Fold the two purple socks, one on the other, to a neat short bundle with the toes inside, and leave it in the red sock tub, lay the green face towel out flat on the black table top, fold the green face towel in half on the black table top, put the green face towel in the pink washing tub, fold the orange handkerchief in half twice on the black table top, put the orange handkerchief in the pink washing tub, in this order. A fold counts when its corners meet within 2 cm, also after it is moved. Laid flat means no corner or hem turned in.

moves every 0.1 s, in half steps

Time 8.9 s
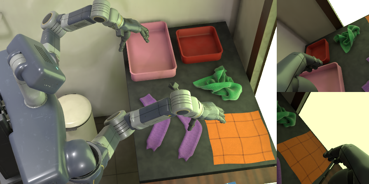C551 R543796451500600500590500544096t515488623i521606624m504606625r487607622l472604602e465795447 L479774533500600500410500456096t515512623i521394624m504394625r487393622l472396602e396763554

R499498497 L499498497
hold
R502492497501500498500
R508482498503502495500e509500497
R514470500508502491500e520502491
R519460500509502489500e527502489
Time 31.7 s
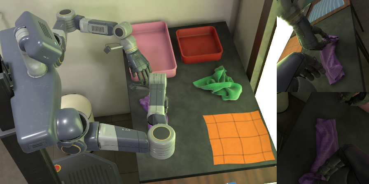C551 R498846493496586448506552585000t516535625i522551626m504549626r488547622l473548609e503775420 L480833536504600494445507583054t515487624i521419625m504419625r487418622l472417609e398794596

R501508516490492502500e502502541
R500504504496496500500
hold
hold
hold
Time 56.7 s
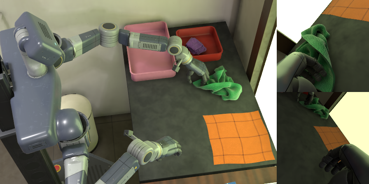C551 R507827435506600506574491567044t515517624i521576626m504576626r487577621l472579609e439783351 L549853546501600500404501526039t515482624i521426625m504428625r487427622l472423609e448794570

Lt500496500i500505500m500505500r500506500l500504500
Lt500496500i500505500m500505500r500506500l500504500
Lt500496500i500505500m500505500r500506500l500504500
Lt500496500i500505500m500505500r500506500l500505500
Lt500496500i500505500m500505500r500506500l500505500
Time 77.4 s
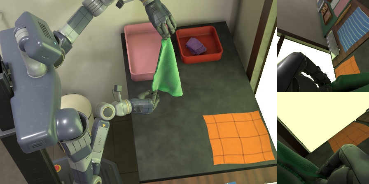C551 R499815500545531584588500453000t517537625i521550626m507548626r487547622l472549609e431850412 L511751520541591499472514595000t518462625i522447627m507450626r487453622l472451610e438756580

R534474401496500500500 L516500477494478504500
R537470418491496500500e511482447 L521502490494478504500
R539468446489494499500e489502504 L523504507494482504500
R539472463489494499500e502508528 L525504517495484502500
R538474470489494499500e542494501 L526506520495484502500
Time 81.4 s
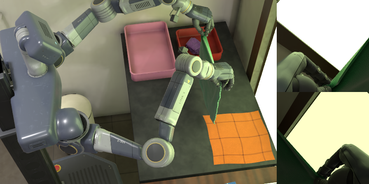C551 R561776480520598503588480542000t518537625i521551626m507547626r487547622l472549609e499769403 L553776548521598502404520520000t516462625i522447626m507449626r487453622l472451610e446759573

hold
hold
hold
hold
hold
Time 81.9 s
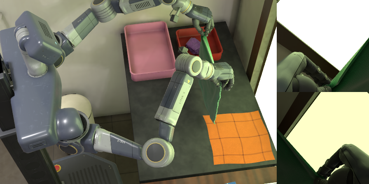C551 R561776480520598503588480542000t518537625i521551626m507547626r487547622l472549609e499769403 L553776548521598502404520520000t516462625i522447626m507449626r487453622l472451610e446759573

hold
hold
hold
hold
R483516489 L478512500500498500500
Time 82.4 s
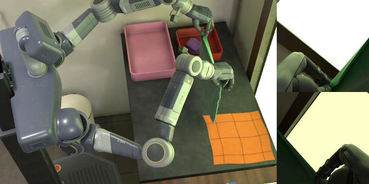C551 R561776480520598503588480542000t518537625i521551626m507547626r487547622l472549609e499769403 L553776548521598502404520520000t516462625i522447626m507449626r487453622l472451610e446759573

R463530484499500497500 L456526494501498498500e466512537
R447540480500498496500e486530457 L438536489502496496500e452512547
R437548477500498496500 L426544487502496496500e446516549
R433554477499498497500 L423550488499496497500e442524549
R432558479499498497500 L425554489499496497500e445524542
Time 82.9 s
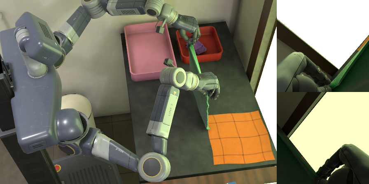C551 R547786476523597503587478545000t518537625i521551626m507547626r487547622l472549609e496776393 L537786545524597503404523517000t516462625i522447626m507449626r487453622l472451610e433763585

R432560484499496497500 L428560491501496498500e445526537
R434564485497496496500 L429562494501496498500e448526532
R433566486497498496500 L429562494499496497500e447528529
R433566486499498497500 L431564494500496496500e446532527
R432566488499496497500 L430566496
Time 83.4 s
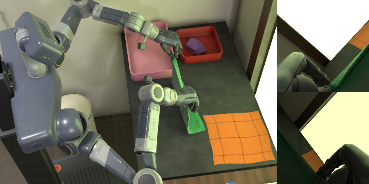C551 R530803473527596503584475548000t518537625i521551626m507547626r487547622l472549609e490787384 L520802542528596503405527513000t516462625i522447626m507449626r487453622l472451610e419770594

R432566488499496497500 L430564496501496498500
R434566489500496496500 L433564495499496497500
R434566489500496496500e468544479 L433566495501496498500
R434568489499496497500e467542481 L435568496501496498500
R434568489499496497500e464544482 L435568496502496496500
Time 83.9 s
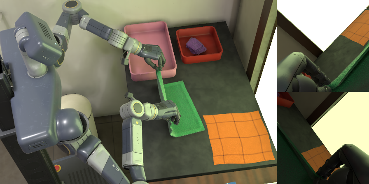C551 R513821471530595504581472552000t518537625i521551626m507547626r487547622l472549609e482799379 L502820540530595503405530510000t516462625i522447626m507449626r487453622l472451610e406784597

R437568488499498497500e462544481 L435568496
R437568488499498497500e461542485 L437568497501496498500
R437570491499496497500e460538486 L438570498501496498500
R439570492e461534485 L441570497501496498500
R442566491501498498500e464526486 L443566498501498498500
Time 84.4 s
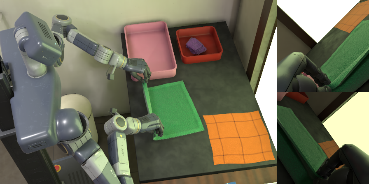C551 R497839469533594503578471555000t518537625i521551626m507547626r487547622l472549609e472810375 L486839538533594504406533507000t516462625i522447626m507449626r487453622l472451610e388802594

R445558493501498498500 L447560498501498498500
R454544494501498498500 L458548499
R467532495500498500500 L470532501
R482518495 L484516501
L494506504
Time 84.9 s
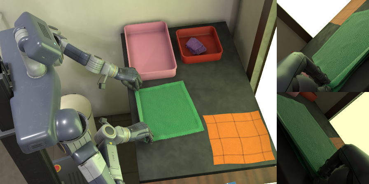C551 R488850468534594504577470557000t519537625i521551626m507547626r487547622l472549609e468813374 L477850537534594503406534507000t516462625i522447626m507449626r487453622l472451610e375810588

hold
L497500505501498498500
R496498500
hold
Rt501533484i498480491m498491494l500501500 L498498504502500501500t504466483m498511494
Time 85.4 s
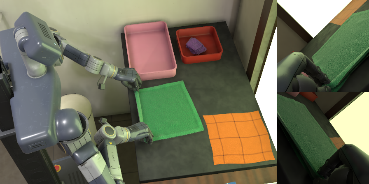C551 R488851468534594504577470557000t519537625i521551626m507547626r487547622l472549609e468813374 L477850537535594503406535506000t516462625i522447626m507449626r487453622l472451610e374811588

R494498499t499520492i499492497m497501498r499510502l497509502 L496498504t502480491i499509496m497501497r499491502l497491502
R492496498t497491500i501516502m497519501r498523503l498520503 L493496505t500510500i500483502m498479501r499478502l497475503
R489494499t496471500i501531500m497536500r499537501l499533501 L491494504502498501500t499529500i499472500m499466501r500466500l500465500
R489492499t496464500i499530499m498537500r501527499l502529499 L490494502t499536500i499469499m500471500r501470499l502474499
R488492501t498473499i499519498m499522498 L490494497t499527499i499480497m500485498r502482498l501485498
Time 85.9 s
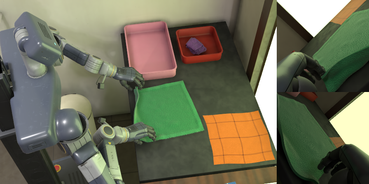C551 R486850467534594503577470557046t515516625i522577627m505578627r486580624l470580611e468814374 L476849537534594504406534506047t515483625i521423627m504420627r487421623l471419611e373810588

R489492499t499490499i499511498m499509498r501508498l502510498 L490494497t500511499i500490498m500493498r501491498l502491498
R491482500i500505499m500502500 L492482498t500502500
R496468500m500501500 L496468498
R509456504500506504500 L513456497500498504500r500499500
R528454507502512510500 L530454495499498511500e582464532
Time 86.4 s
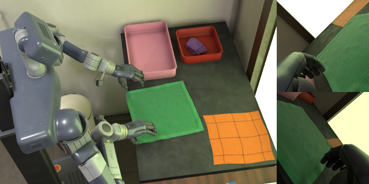C551 R486843468533594503578471555066t514506624i521587625m504587625r487587622l472589609e468816376 L475843537533594504406533505066t515494624i521413625m504413625r488413621l473410609e376807590

R549472514503518517500 L555474492498496517500e617466530
R568494516501524521500 L576494491496494521500e633472516
R576504518502528523500 L586502490495494522500
R576504518504528524500 L586504490495494522500
R572504516503528521500e534502548 L578504488495494522500
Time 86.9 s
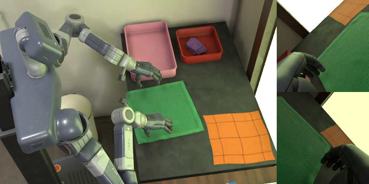C551 R503841472513599500593488536066t514506624i521588625m504587625r487588622l472589609e474823389 L495841535513599502401513500066t515494625i521413625m504413625r488412621l473410609e409799593

R564504515502524519500e536492540 L570502490496496521500
R550502512502518514500e527490531 L555502492499496515500
R537500507502514510500e518494522 L539500493499496511500
R519498503502508505500e510496512 L520498496
hold
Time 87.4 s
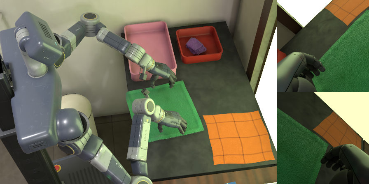C551 R515842475499600500598501521066t514506624i521588625m504587625r487588622l472589609e481821397 L508842533499600500400499497066t515494625i521413625m504413625r488412621l473410609e426794588

hold
hold
hold
R500500500
L498502499
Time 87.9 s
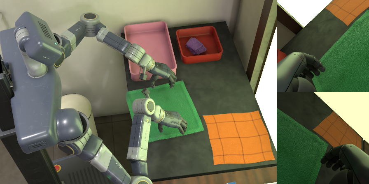C551 R515842475500600500598500521066t514506624i521588625m504587625r487588622l472589609e481821397 L508842533500600500400500497066t515494625i521413625m504413625r488412621l473410609e426794588

hold
hold
hold
R493506505500498500500 L516506508500496500500
R490514511500494500500 L537514516500492500500
R488520514500490500500 L554518523500488500500e529504483
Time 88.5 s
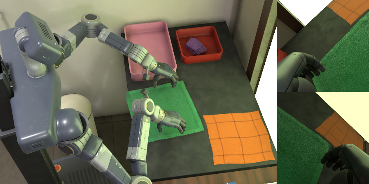C551 R514844476500600500597500523066t514506624i521588625m504587625r487588622l472589609e480822397 L512844535500600500400500494066t515494625i521413625m504413625r488412621l473410609e427795587

R487524516500490500500 L558522527500486500500e532502480
R488530514500492500500 L547528522501488498500e525508481
R491534509500494500500 L531534514501492498500
R494532504 L513532506
R496526500 L502526501
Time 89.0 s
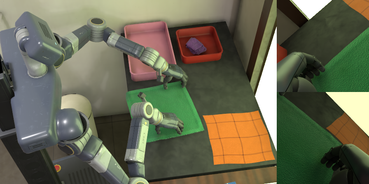C551 R512852479500600500596500529066t514506624i521588625m504587625r487588622l472589609e477825397 L523852540500600500401500485066t515494625i521413625m504413625r488412621l473410609e433798583

R498514499501504498500 L507512499501504498500
R498504499500508500500t501500500 L515504496500508500500
R497504501499512502500 L525504495500512500500
R499504502500514500500i500499500 L530504493500514500500t500499500
R498504499500514500500m500500501 L526502493500512500500m500499501
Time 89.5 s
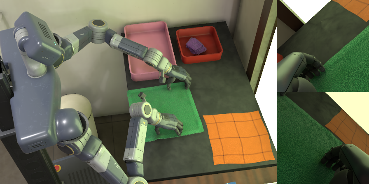C551 R512853480501600500598499522066t514506624i521588625m504587625r487588622l472589609e476827399 L528853539500600501400501493067t515495624i521413625m504414625r488412621l473410609e435798581

R498502499499512502500 L519500494500510500500
R498492499e513492509 L511490496t501498500m500498501
R498478499t502501501 L501476498e505482503
R501466498t501500500 L481464497e494478513
R498462499 L461462498m500500499e481484520
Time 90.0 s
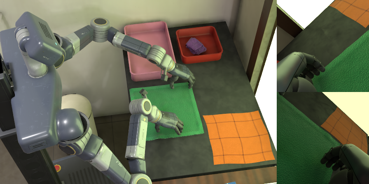C551 R512849480500600500599500516066t516506625i521587625m504588626r487588622l472589609e479825401 L529849538500600501400500497066t515493624i521413625m504412626r488412621l473410609e437795581

R498472499500496500500t499500500 L442472500e464496527
R500484500 L429486498t500501500e456500529
R503490499500496500500 L426492496499500502500
R503492499 L431492499
R503494499501498498500 L443494498
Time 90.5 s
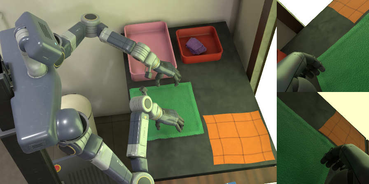C551 R512845480500600500598500519066t515506625i521587625m504588626r487588622l472589609e481823401 L512845538501600500400501497066t515494624i521413625m504412625r488412621l473410609e425795589

R501496498500498500500 L456496498
L476496499
L492498498
hold
hold
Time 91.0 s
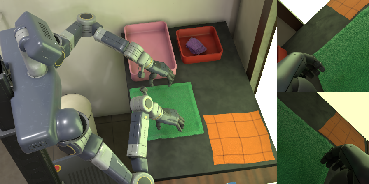C551 R513844479500600500598500520066t515506625i521587625m504588626r487588622l472589609e481823401 L506844537500600500400500497067t515494624i521413625m504412625r488412621l473410609e421796590

hold
hold
R497498501
hold
L498498499
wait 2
R498514499t500504500i500494500m500495500r501495500l500497500 L497512496t500495500i500506500m500505500r500505500l500505500
